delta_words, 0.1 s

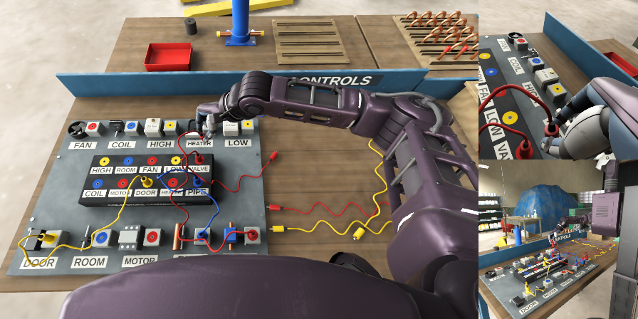R -91 456 310, -31 90 -30, -62 5 79, 4, tips 13 27 104, 13 51 105, 6 38 53, -9 35 47, -18 34 43. Base. Head 0 62. Camera 607, 0 88 47, 100 0 0

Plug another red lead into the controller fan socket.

R left 65 down 5 near 6 tipnear 2 ccw 1 tipleft 6 close 4t501511497i502489496m500500500r500500500l500500500 E501500
